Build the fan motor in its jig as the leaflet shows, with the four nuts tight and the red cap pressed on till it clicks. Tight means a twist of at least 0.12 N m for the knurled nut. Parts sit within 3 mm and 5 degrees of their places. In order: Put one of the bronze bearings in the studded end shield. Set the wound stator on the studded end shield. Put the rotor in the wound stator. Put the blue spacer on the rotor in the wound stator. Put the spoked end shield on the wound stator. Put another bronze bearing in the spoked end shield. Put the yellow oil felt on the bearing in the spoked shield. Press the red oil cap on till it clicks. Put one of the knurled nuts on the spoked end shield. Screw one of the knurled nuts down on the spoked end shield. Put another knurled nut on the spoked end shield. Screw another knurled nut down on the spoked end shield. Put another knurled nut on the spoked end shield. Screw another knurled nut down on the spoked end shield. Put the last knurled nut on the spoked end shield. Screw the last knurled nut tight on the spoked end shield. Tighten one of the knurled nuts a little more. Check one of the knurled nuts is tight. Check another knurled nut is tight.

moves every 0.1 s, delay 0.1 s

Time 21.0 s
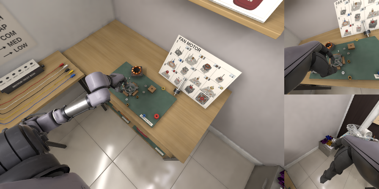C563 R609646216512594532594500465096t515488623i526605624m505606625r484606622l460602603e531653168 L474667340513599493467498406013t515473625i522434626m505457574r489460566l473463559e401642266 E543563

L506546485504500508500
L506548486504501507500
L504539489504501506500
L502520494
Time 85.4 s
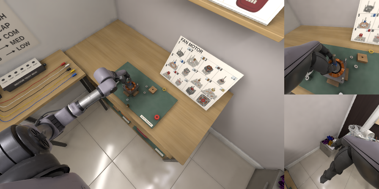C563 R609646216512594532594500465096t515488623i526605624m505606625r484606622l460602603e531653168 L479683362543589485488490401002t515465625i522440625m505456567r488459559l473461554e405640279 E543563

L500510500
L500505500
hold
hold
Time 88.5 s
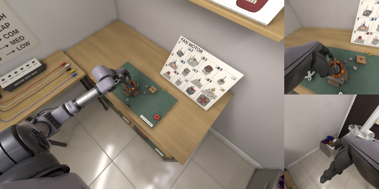C563 R609646216512594532594500465096t515488623i526605624m505606625r484606622l460602603e531653168 L479671362543589486488490401013t515474625i522435625m505456572r489460564l473462558e397633285 E543563

L477481516501507499500t500510500i501490500
L463493524501511499500t500511500i501489500
L457500528500513499500t500511499i501489500
L459503528500513499500t500511499i501489500
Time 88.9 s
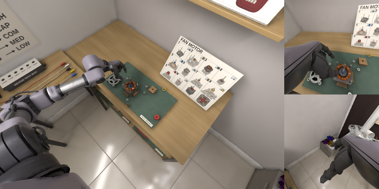C563 R609646216511594532594500465096t515488623i526605624m505606625r484606622l460602603e532653168 L469665368542589482478491403028t515483625i523424625m505456574r489460566l473462559e384614295 E543563

L464510525501513499500t500511500i501489500
L468518522502512499500t500512500i501489500
L475530517502512499500t500512500i501489500
L481540513501513500500t500511500i501490500
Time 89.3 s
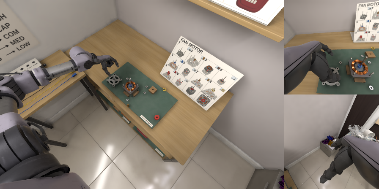C563 R609646216512594532594500465096t515488623i526605624m505606625r484606622l460602603e531653168 L451671380539589475457493410052t515499624i525408626m505456574r489460566l473462559e384606302 E543563

L487545509501513500500t500509499i501491499
L490544507501512500500
L494530504501508500500i500498500
hold
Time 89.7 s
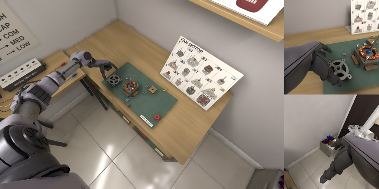C563 R609646216512594532594500465096t515488623i526605624m505606625r484606622l460602603e531653168 L446689384535588469441495419068t515510623i526397625m505456574r489460566l473462559e400619305 E543563

hold
L498500500500500501500
hold
hold
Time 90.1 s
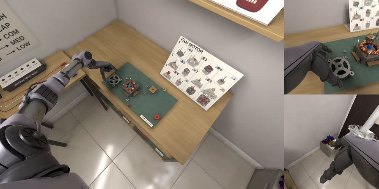C563 R609646216512594532594500465096t515488623i526605624m505606625r484606622l460602603e531653168 L445690384534589469440495420068t515510623i526397625m505456574r489460566l473462559e400619305 E543563

L504508498
L507516495
L508517494
L506513496
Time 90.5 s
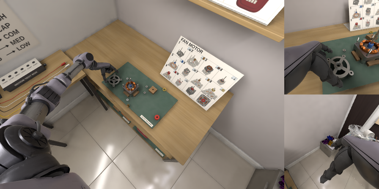C563 R609646216512594532594500465096t515488623i526605624m505606625r484606622l460602603e531653168 L447694382534589469440495420068t515510623i526397625m505456574r489460566l473462559e403622304 E543563

L504510497
L502509497
L501506498
hold
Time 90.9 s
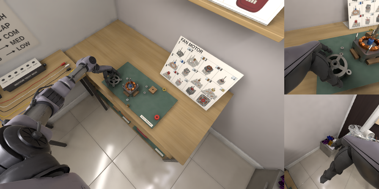C563 R609646216512594532594500465096t515488623i526605624m505606625r484606622l460602603e531653168 L449698381534589469440495420068t515510623i526397625m505456574r489460566l473462559e405624304 E543563

hold
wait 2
Lt500494501i500502500
Lt500491501i499506500
Lt500488501i499508500
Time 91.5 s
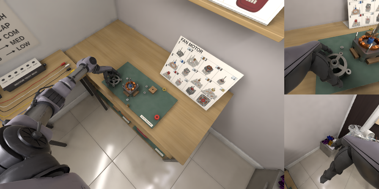C563 R609646216512594532594500465096t515488623i526605624m505606625r484606622l460602603e531653168 L449699381534589469440495420067t515509624i526398625m505456574r489460566l473462559e405624304 E543563

Lt500489500i499509500
Lt500501500i499510500
Lt500497501i500504501
Lt501487501i499510501m500500498r500500498l500500499
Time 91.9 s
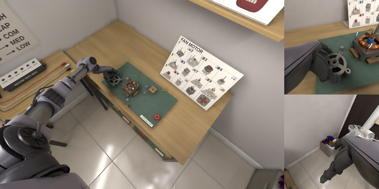C563 R609646216512594532594500465096t515488623i526605624m505606625r484606622l460602603e531653168 L449699381534589469440495420055t515502624i525408625m505456574r489460566l473462559e405624304 E543563

Lt502476500i499515501m500500497r500500497l500500497
L500499500t502475499i499519500m500500497
L500494501i499520500m500500497r500500497
L500488501t502479500i498522500m500500497r500500497l500500498
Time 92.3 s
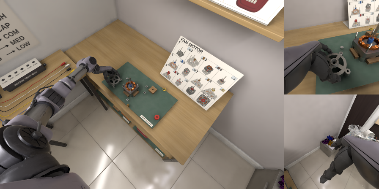C563 R609646216512594532594500465096t515488623i526605624m505606625r484606622l460602603e531653168 L449698381534589469440495420050t514497625i525407626m505456571r489460563l473462556e404624303 E543563

L499481500t503480500m500500497l500500498
L500477500m500500497r500500497l500500498
L500485500m500500497l500499498
hold
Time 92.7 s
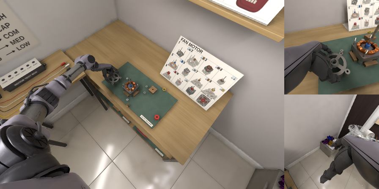C563 R609646216512594532594500465096t515488623i526605624m505606625r484606622l460602603e531653168 L449691381534589469440495420051t513498624i525407626m505456567r489460560l473462554e399621303 E543563

Li498521500m500500497r500499498l500499498
hold
hold
Lt504479500m500499499r500499499l500499499
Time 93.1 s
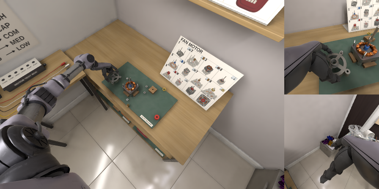C563 R609646216512594532594500465096t515488623i526605624m505606625r484606622l460602603e531653168 L449690381534589469440495420051t514498625i525407626m505456563r488458556l472460551e398620303 E543563

L500499501
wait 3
L503480498
L506459497500499500500
L507452496
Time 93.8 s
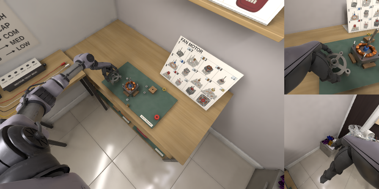C563 R609646216512594532594500465096t515488623i526605624m505606625r484606622l460602603e531653168 L450684381534589469441495420051t515498625i525407626m505455563r488458556l472460551e392615303 E543563

L508452495
L509455494500499499500
L512458493
L519467489499499500500
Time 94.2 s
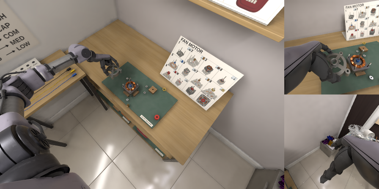C563 R609646216511594532594500465096t515488623i526605624m505606625r484606622l460602603e531653168 L454664378535589470442495419051t515498625i525407626m505455563r488458556l472460551e382596306 E543563

L526477484
L534490479499499499500
L538499477
L538509477500499499500
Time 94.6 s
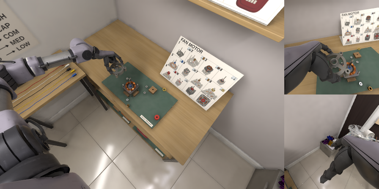C563 R609646216512594532594500465096t515488623i526605624m505606625r484606622l460602603e531653168 L464656372535589470443494418051t515498625i525407626m505455563r488458556l472460551e381593306 E543563

L535515480
L521512488
L507504497
hold
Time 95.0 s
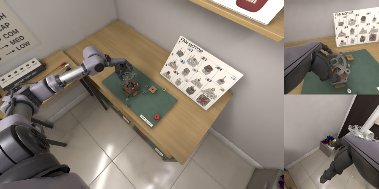C563 R609646215512594532594500465096t515488623i526605624m505606625r484606622l460602603e531653169 L478661364536588470444495417051t515498625i525407626m505455563r488458556l472460551e388615300 E543563

hold
L500500499500499500500
hold
L501504499
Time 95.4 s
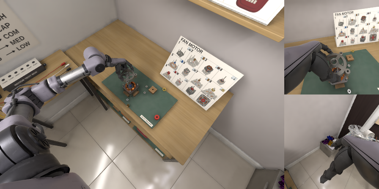C563 R609646216512594532594500465096t515488623i526605624m505606625r484606622l460602603e531653168 L478661364536589470444495417051t515498625i525407626m505455563r488458556l472460551e389615299 E543563

L504511497500501500500
L506515495
L504515496
L502514499
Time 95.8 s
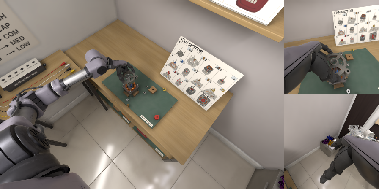C563 R609646216512594532594500465096t515488623i526605624m505606625r484606622l460602603e531653168 L479665363535589470444495417051t515498625i525407626m505455563r488458556l472460551e392620297 E543563

L500513500
L500513500
L500513500
L500513500
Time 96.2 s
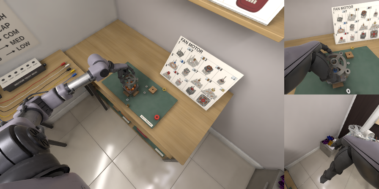C563 R609646216512594532594500465096t515488623i526605624m505606625r484606622l460602603e531653168 L480671362536589470444495417051t515498625i525407626m505455563r488458556l472460551e396626294 E543563

L500512500
L500509500
hold
L500501500
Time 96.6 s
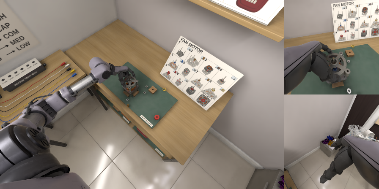C563 R609646216512594532594500465096t515488623i526605624m505606625r484606622l460602603e531653168 L480676362536589470444495417051t515498625i525407626m505455563r488458556l472460551e397628293 E543563

hold
hold
L500501500500501500500
L500503501
L500504501
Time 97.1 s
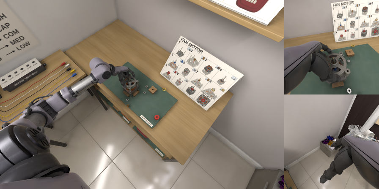C563 R609646216512594532594500465096t515488623i526605624m505606625r484606622l460602603e531653168 L480677362535589470443495418051t515498625i525407626m505455563r488458556l472460551e398629292 E543563

L500504501
L500505501
L500505500
hold
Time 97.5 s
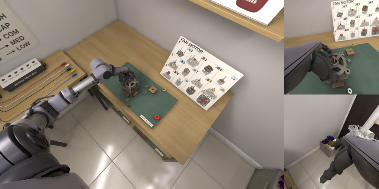C563 R609646216512594532594500465096t515488623i526605624m505606625r484606622l460602603e531653168 L480679363535589470443495418051t515497625i525407626m505455563r488458556l472460551e399630292 E543563

hold
hold
hold
hold
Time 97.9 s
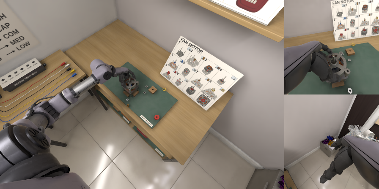C563 R609646216512594532594500465096t515488623i526605624m505606625r484606622l460602603e531653168 L480679363535589470443495418051t515497625i525407626m505455563r488458556l472460551e399630292 E543563

L500506500
L500512500
L500513500
L500511500
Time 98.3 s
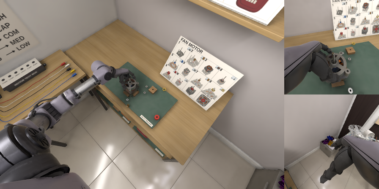C563 R609646216512594532594500465096t515488623i526605624m505606625r484606622l460602603e531653168 L480683363535589470443495418051t515497625i525407626m505455563r488458556l472460551e401632291 E543563

L499509500
L499507500
L500505500
L500502500
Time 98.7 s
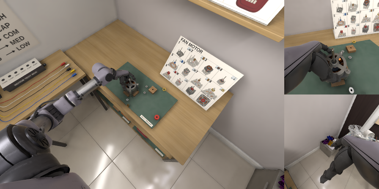C563 R609646216512594532594500465096t515488623i526605624m505606625r484606622l460602603e531653168 L480686363535589470443495418051t515497625i525407626m505455563r488458556l472460551e403634290 E543563

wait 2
Lt502484500i498516500r500499500
Lt501495500i500505500r500499500
Lt500501500i500499500r500501500
Lr500501500
Lt500501500
Li500500501
Lt500503500i500498500
Lt501509500i501493500m500501503r500501503l500501502
Lt501509499i501493499m500501507r500501505l500502505
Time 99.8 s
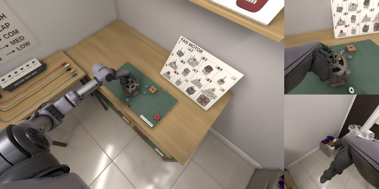C563 R609646216512594532594500465096t515488623i526605624m505606625r484606622l460602603e531653168 L480686363535589470443495418060t515504625i525402626m505456564r488458557l472460552e403634290 E543563

Lt500506499m500502507r500502506l501502506
Li500499500m500500506r500501506l500501505
Lt500501500m500500505l500500503
Li500501500r500500503l500500502
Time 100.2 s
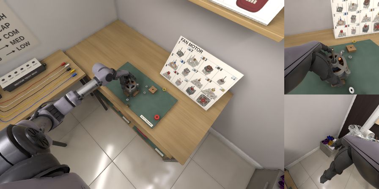C563 R609646216512594532594500465096t515488623i526605624m505606625r484606622l460602603e531653168 L480686363535589470443495418068t515510624i526397625m505457572r489460564l473462558e403634290 E543563

hold
hold
hold
L500488500t500497500i500503500
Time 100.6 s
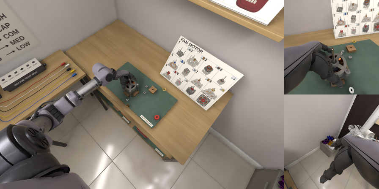C563 R609646216512594532594500465096t515488623i526605624m505606625r484606622l460602603e531653168 L480686363535589470443495418067t515510624i526398625m505457574r489460566l473462559e403634290 E543563

L500474500t500493500i499507500
L499461500499500499500t500491500i499509500
L498454497497499499500t500490500i499510500
L495460487497499499500t500490500i499510500
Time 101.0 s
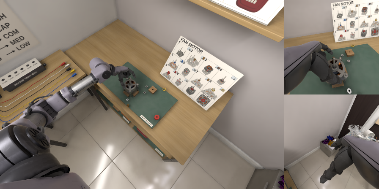C563 R609646216512594532594500465096t515488623i526605624m505606625r484606622l460602603e531653168 L480674362536588469443495418055t515501624i525407625m505457574r489460566l473462559e398629293 E543563

L491474474497499498500t500489500i499510500
L488490461496499498500t500489500i499510500
L487501455496499498500t500489500i499511500
L490512459496500498500t500489500i499511500
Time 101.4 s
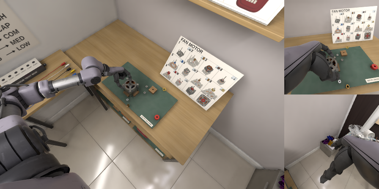C563 R609646216511594532594500465096t515488623i526605624m505606625r484606622l460602603e532653168 L475665347538586466445492417032t515487624i523421625m505457574r489460566l473462559e377603296 E543563

L492522467496500498500t500491500i499511500
L495534481497499498500t500493500i500505500
L497545491497499498500t500493500i500505500
L500550497497499498500t500499500i500504500
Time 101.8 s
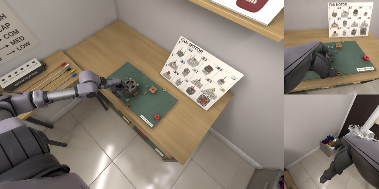C563 R609646215512594532594500465096t515488623i526605624m505606625r484606622l460602603e531653168 L472679337541583462446489417018t515477624i522431625m505457574r489460566l473462559e377615285 E543563

L501548500497500499500t500494499i499511498m500500498r500500498l500500499
L501531500t500499500i500501500m500499500r500500501l500500501
L500511500t500497500i500502500r500500501l500500501
Lt500501500i501495501m500500501
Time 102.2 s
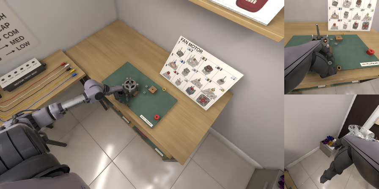C563 R609646216512594532594500465096t515488623i526605624m505606625r484606622l460602603e531653168 L473692337542581460446487417012t515473624i522436625m505456574r489460566l473462560e385628278 E543563

hold
L501501499
L503508496
L505515493
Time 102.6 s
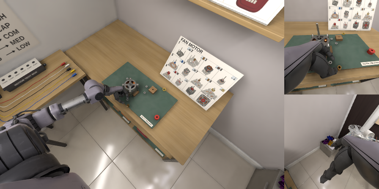C563 R609646216512594532594500465096t515488623i526605624m505606625r484606622l460602603e531653168 L473694336542581460446487417014t515474624i522433626m505456574r489460566l473462560e387629276 E543563

L506515492
L505513494
L504510496
L504508496
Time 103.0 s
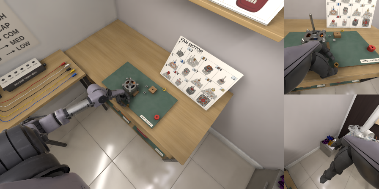C563 R609646216512594532594500465096t515488623i526605624m505606625r484606622l460602603e531653168 L475700333542581460446487417014t515474624i522433626m505456574r489460566l473462560e391635272 E543563

L503505497
hold
hold
hold
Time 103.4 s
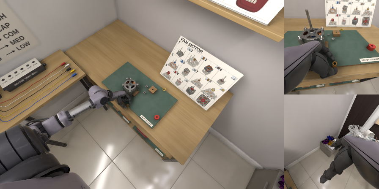C563 R609646216512594532594500465096t515488623i526605624m505606625r484606622l460602603e531653168 L476701333542581460446487417014t515474624i522433626m505456574r489460566l473462560e393636271 E543563

Lt500499500i500501500
Lt500496500i500505500
hold
Li500505500
Lt500497501i500505500
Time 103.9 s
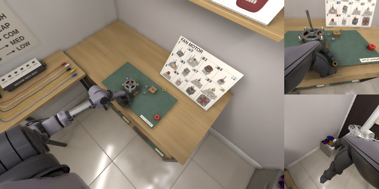C563 R609646216512594532594500465096t515488623i526605624m505606625r484606622l460602603e531653168 L476701333542581460446487417009t515471624i522438626m505456574r489460566l473462560e393636271 E543563

Li500505500
Lt500496500i500505500
Li500501500
Lt500495498i500505498r500500499l500500499
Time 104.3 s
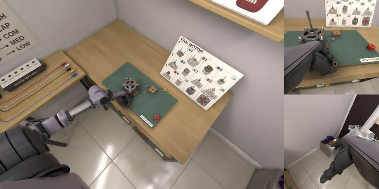C563 R609646216512594532594500465096t515488623i526605624m505606625r484606622l460602603e531653168 L476701333542581460446487417005t515469625i521442626m505456574r489460566l473462560e392636271 E543563

Lt500494498i499507497m500500497r500500497l500500497
L500499500t500494498
L500494500t501495499m500500497r500500497l500500497
L500488500i500504499m500500497r500500497l500500498
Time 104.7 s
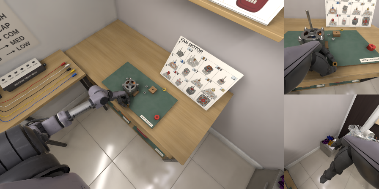C563 R609646216512594532594500465096t515488623i526605624m505606625r484606622l460602603e531653168 L476700333542581460446487417003t514468624i521443625m505456571r489460563l473462557e392635271 E543563

L499481501m500500497r500499498l500499498
L500478500t502495499r500499498
L500485500i499505498
hold
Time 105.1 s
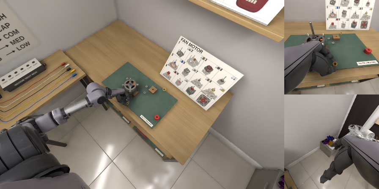C563 R609646216512594532594500465096t515488623i526605624m505606625r484606622l460602603e532653168 L476692333542582460446487417003t515467624i521442626m505456568r489459560l473461555e387631274 E543563

hold
hold
L501479504500503500500
L501459509500506500500
